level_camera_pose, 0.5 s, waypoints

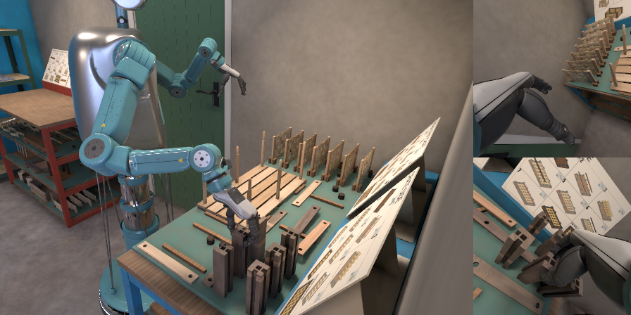R 22 515 626, 0 100 0, 79 0 -61, 32, tips 15 22 124, 21 68 126, 4 69 125. L -17 331 1388, 0 100 0, -93 0 -38, 96, tips 15 12 123, 21 -106 124, 4 -106 125. Base. Camera 655, 1 43 91, 100 -2 0
R505629406500600500579500439032t500500500i500500500m500500500 L496583597500600500407500462096t500500500i500500500m500500500 B500500500

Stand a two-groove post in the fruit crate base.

R505612406500600500587500451017t501512497i499491498m500496499
